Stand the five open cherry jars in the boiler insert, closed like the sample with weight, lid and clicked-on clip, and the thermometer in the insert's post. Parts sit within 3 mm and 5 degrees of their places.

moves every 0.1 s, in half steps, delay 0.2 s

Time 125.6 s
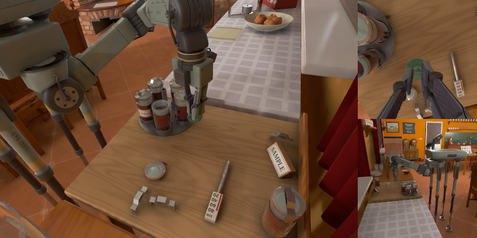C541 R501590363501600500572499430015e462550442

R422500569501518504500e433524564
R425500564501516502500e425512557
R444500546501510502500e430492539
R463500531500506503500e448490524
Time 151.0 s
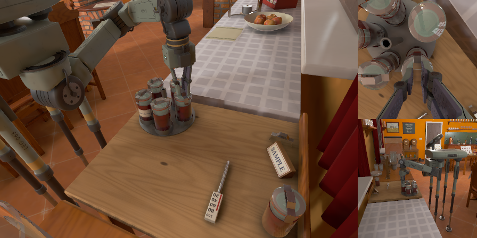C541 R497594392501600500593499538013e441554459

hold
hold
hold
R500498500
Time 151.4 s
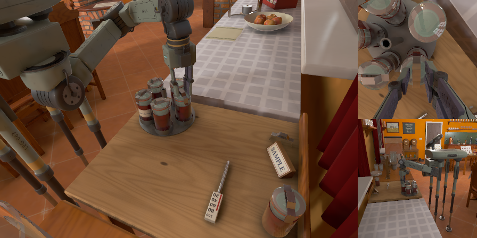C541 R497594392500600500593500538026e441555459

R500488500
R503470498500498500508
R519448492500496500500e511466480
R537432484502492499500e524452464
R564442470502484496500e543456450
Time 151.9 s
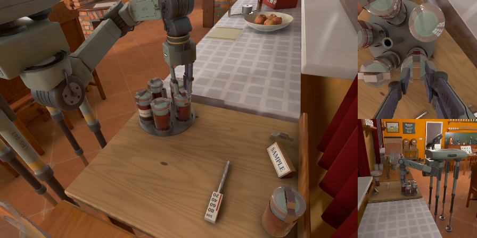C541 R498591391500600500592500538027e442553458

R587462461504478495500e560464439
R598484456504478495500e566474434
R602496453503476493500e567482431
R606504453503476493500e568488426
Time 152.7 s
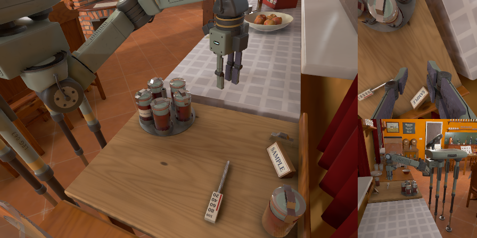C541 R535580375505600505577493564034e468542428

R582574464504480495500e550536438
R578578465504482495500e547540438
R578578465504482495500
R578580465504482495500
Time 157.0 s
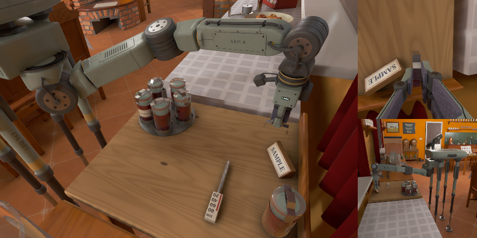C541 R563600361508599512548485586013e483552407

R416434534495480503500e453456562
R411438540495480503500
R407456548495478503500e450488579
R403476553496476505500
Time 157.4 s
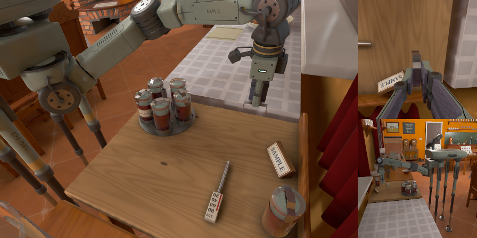C541 R545586368505599510536488593013e473542421

R403492560493476505500
R405496567493476505500e425496584
R410500570493474505500e428514582
R412500574495474503500e431532580
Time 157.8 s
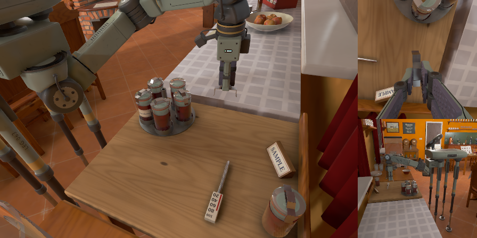C541 R525581380503600507520493598013e459541439

R419502579495476503500e424532573
R419502583495476503500e404510565
R425510584495476503500e396506558
R437518578494480502500e408518550
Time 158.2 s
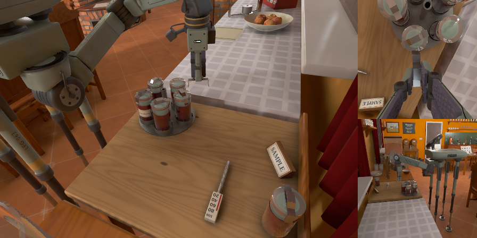C541 R506581396501600503502496600013e441546455

R455524561496484501500e429524538
R471522539497490502500
R487514519500494503500
hold
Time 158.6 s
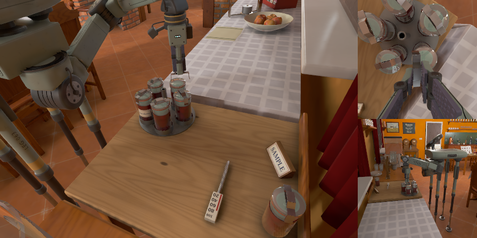C541 R494585410501600500489500599013e425550464

hold
hold
hold
R498514501
R500528503
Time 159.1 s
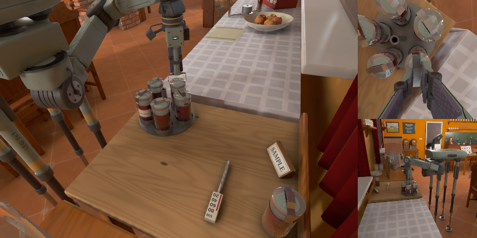C541 R493586412499600500487500599013e425551464

R500530503
R498526501
R500520500
R500514500
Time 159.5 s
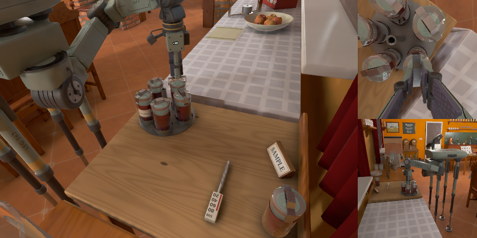C541 R493591412499600500487500599013e424554465

R500512500
R500516500
R500518500e495504503
R500522500
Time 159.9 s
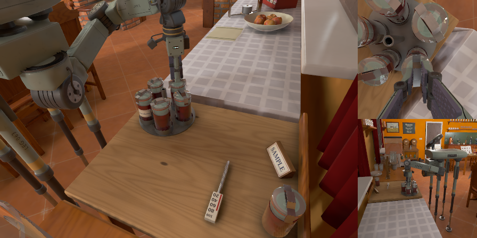C541 R493594412500600500487500599013e424555466

R500522500
hold
hold
R500512500
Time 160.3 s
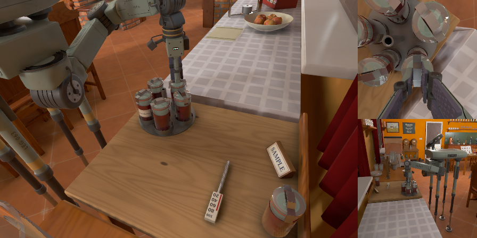C541 R493594412500600500487500599013e424554466

R500504500498502501513
R500502500
hold
hold
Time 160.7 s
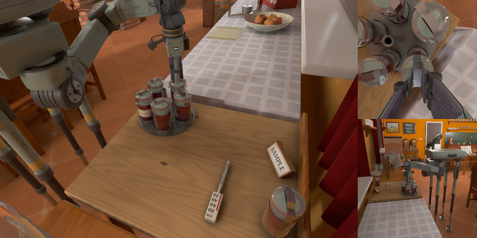C541 R493594412500600500488500599017e424555466

hold
hold
R500498500
R500488500
R500474497500498500522
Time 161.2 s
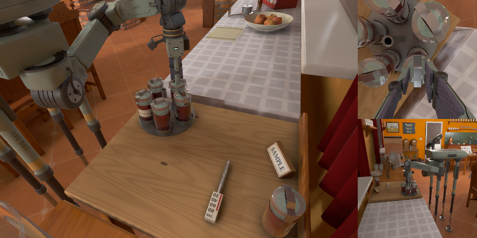C541 R493594412500600500488500599026e424555466

R501450484502494499500
R506434467502490499500e514450475
R512440438500484497500e536454468
R516460415501478494500e562478466
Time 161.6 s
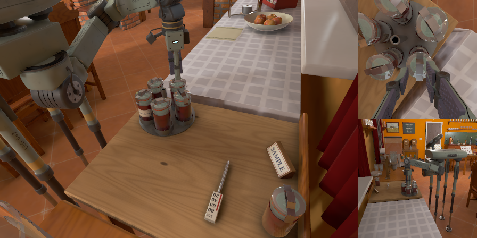C541 R494584409501600500484500599039e426549463

R517480403501474494500e578494465
R518494397501472494500e582494457
R520500393501472494500e588498451
R520502396501472494500e577488443
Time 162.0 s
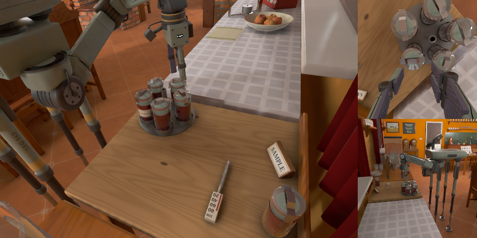C541 R498579388504600502466500594048e441545454

R519500394501472494500e575484433
R518500393503472493500e573486427
R519502394503472493500
R519504394501470494500e562484415
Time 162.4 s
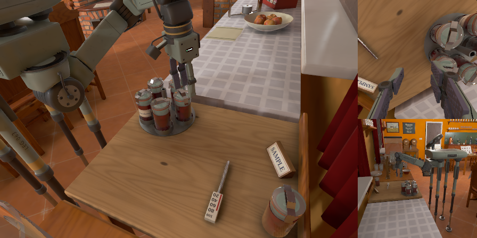C541 R502579366507600505447499585048e458542440

R519516399502472496500e564500414
R520534403502474496500
R516552411504476495500e554518423
R514564415503476493500e555536425
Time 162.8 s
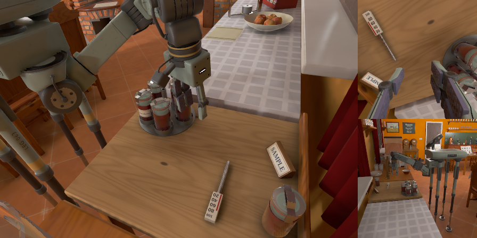C541 R506582344508599510431499572048e471540421

R516572418502478496500
R517572422502480496500
R514572422502480496500
R514572422502478496500
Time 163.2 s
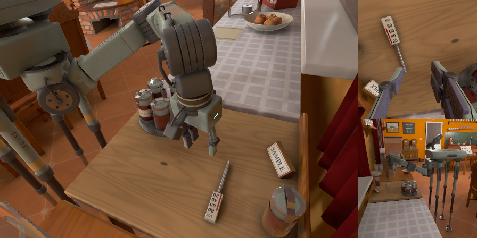C541 R509596326509599514419499559048e482546404

R514574422500478497500
R514570426502480496500e518528421
R511552446502486499500
R508532465502492499500
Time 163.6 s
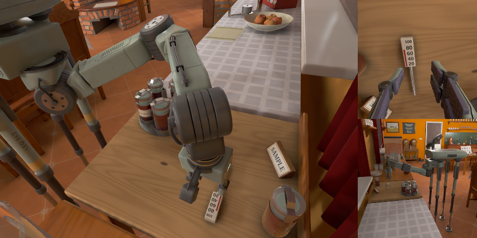C541 R511610311509598518412499547048e486552391

R504516485499496498500
R502506496
hold
hold
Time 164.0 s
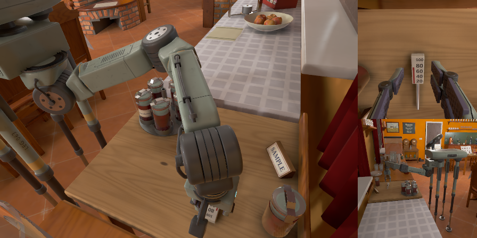C541 R513616304509598519409500542048e488555381

hold
hold
hold
R500498500
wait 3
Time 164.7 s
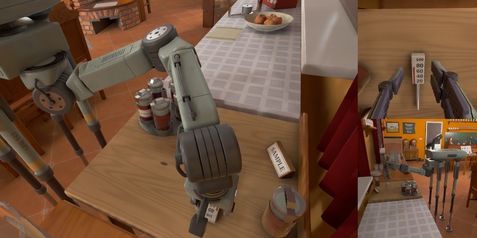C541 R513616304509598519409500542048e488555381

R501504504500500500492
R500508507
R500514507
R500518503
R498522501
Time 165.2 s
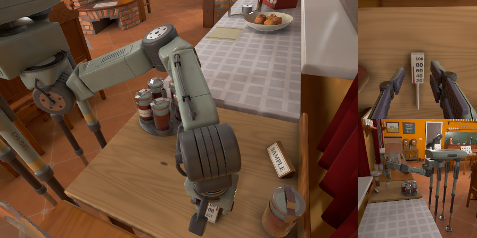C541 R513617305509598519409500542040e488556382

R498522501
R500518500
R500512500
hold
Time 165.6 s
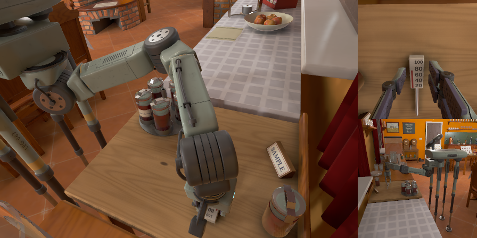C541 R513621306509598519409500542040e489558383

hold
R500500500500500500476
hold
hold
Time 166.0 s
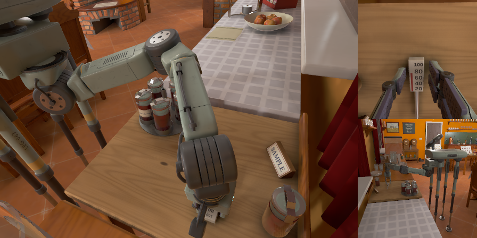C541 R513622306509598519409500542040e489558383

hold
hold
hold
hold
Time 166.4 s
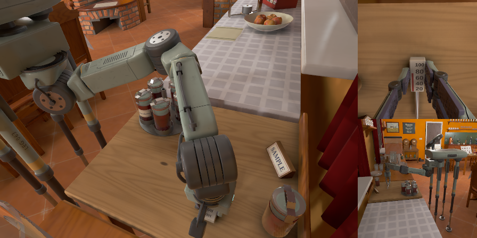C541 R513622306509598519409500542026e489559383

hold
R502496499
R500482500
R500464500e493478497
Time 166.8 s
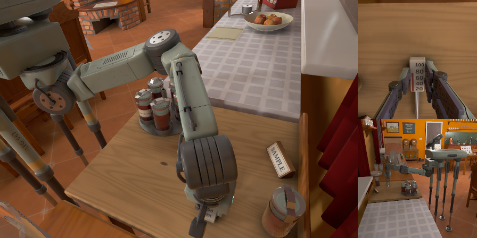C541 R513622306509598519409500542025e489558383

R500438503e489464498
R497420507498500501500e486462505
R493416525489496505500e488468538
R485426545481492508500e487478575
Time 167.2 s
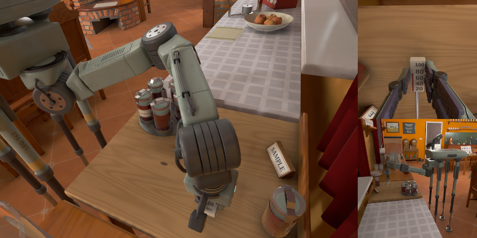C541 R512610306509598518409500542025e487552383

R480434565474490511500e482488607
R476438573469490515500e477498621
R475434579467490516500
R473434580466490514500
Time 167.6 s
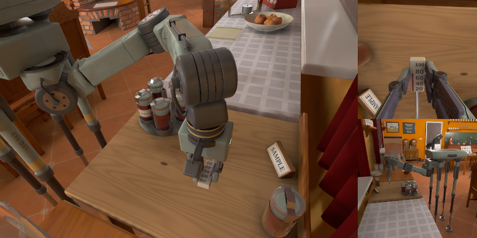C541 R508595318501600500407501536025e483549404

R474436582466488514500
R475436579466488514500
R475436579465490512500
R475436579465490512500e445538592
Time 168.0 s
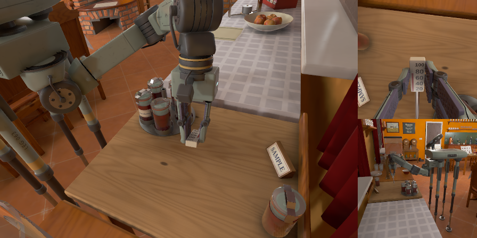C541 R503581335493596474404501528025e474554429

R475434579464490511500
R475434579465490510500
R475436579465490510500
R475436579464490508500
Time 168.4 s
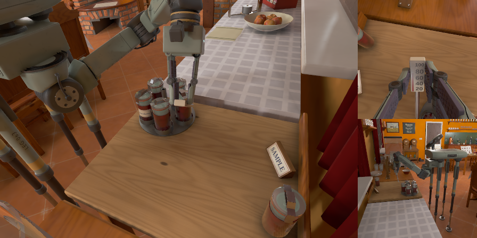C541 R497567352490586449402501520025e462563447

R476436578463490506500
R477436579463490506500
R476446580463490506500
R476458580465490505500e442558539
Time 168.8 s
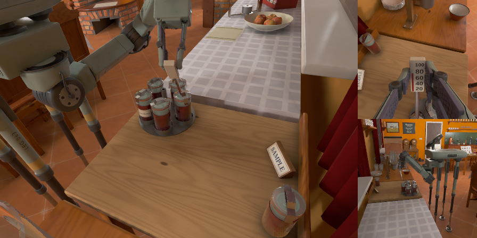C541 R492553369491569428401501512025e451574459

R477476579463490504500
R477488579463490504500
R476498578463490504500
R476504578464490501500
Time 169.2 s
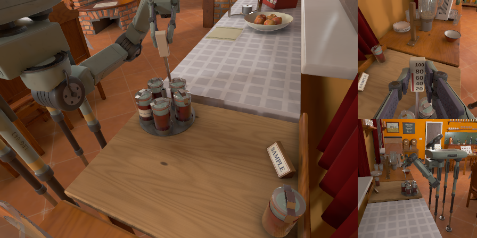C541 R486547386496546411400500504025e438589466

R479522571468490500500
R482538561473492500500
R489538537484496501500
R495530513
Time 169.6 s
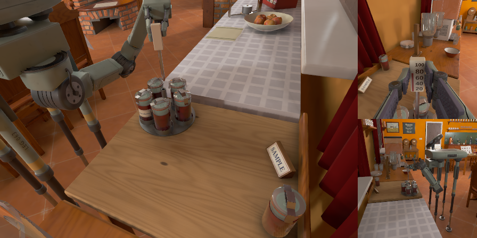C541 R482551401504523403400500496025e427610466

R498516501500500500500
hold
hold
hold
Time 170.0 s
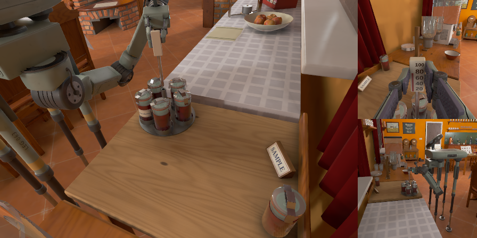C541 R481555403504521402400500496025e425615465

R501504502
R501508504
R501512504
R501514502
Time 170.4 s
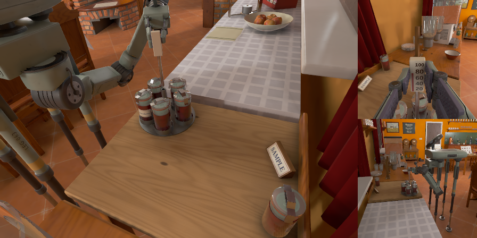C541 R481556404504521402400500496025e424616465

R500516500
R499520498e490512497
R500530500e487520495
R500542500e488530489
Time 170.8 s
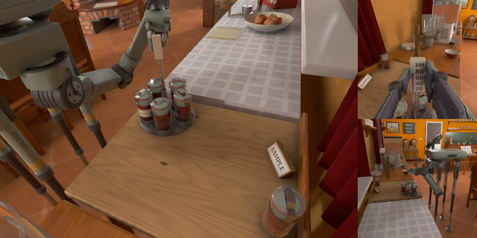C541 R481559404504520402400500496025e423618464

R501556502e486542483
R500568500e482548478
R500570500e481550477
R500564500e484544477
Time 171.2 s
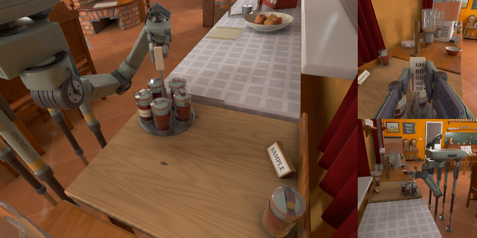C541 R481571404504520402400500496025e420627460

R501552502e487534482
R501536502
R501524502
R500516500
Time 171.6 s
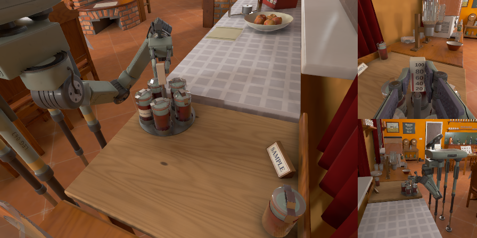C541 R481582404504520402400499496025e417636456

R500512500
R501508502502500499519
hold
R501500502500500500500
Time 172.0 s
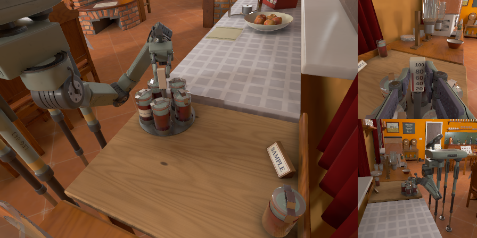C541 R481585403504521402400500496025e416637455

hold
hold
hold
R500500503
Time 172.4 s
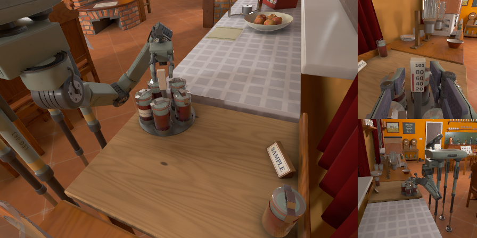C541 R481585404504521402400500496044e416637455

R498496518
R498486538
R498466560
R499446572
R498428567
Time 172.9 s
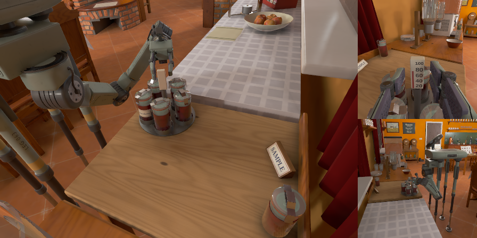C541 R481583409504521402400500496044e416633458

R497416558
R498430538e508436529
R500450522
R501474509
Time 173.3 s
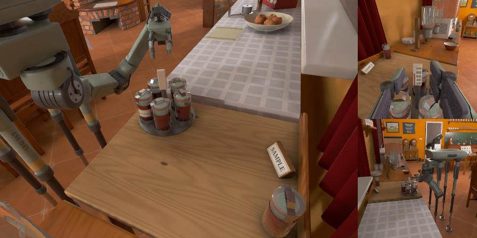C541 R480569422504521402400500496044e418622463

R500492500
hold
R500500500
hold
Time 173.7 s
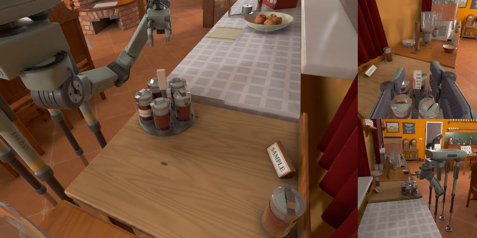C541 R480563425504521402400500496044e419616466

hold
hold
hold
hold
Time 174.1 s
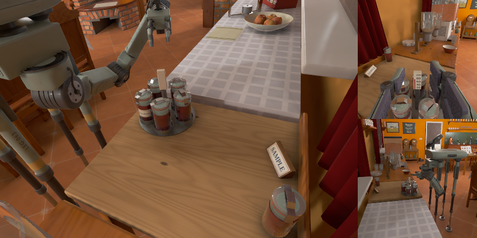C541 R480563425504521402400500496044e419616466

hold
hold
hold
hold
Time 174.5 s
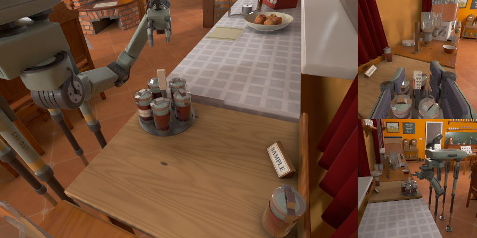C541 R480563425504521402400500496044e419616466

done
